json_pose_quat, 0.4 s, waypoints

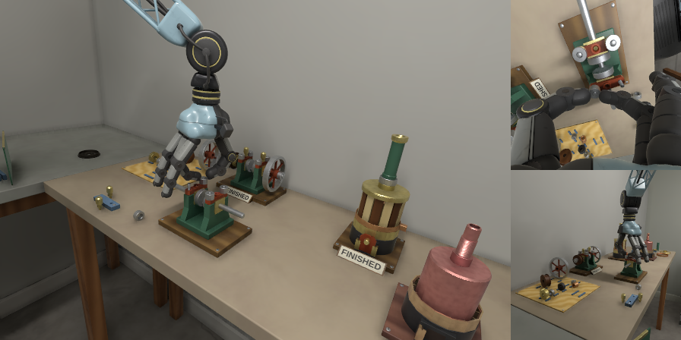R 605 -117 977, -2 1 -100, -85 53 2, 12, tips 0 -20 158, 30 95 176, 0 15 160, -30 95 176. Base. Camera 68 -464 1253, 87 35 -36, 40 -91 9
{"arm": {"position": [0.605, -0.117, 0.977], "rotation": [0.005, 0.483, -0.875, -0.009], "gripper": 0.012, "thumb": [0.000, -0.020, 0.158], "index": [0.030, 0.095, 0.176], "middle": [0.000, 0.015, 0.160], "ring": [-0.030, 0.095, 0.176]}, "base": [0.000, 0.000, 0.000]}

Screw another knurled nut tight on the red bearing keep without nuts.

{"arm": {"position": [0.605, -0.117, 0.976], "rotation": [0.006, 0.485, -0.874, -0.009], "gripper": 0.016, "thumb": [0.000, -0.023, 0.158], "index": [0.030, 0.096, 0.176], "middle": [0.000, 0.017, 0.160], "ring": [-0.030, 0.096, 0.176]}}
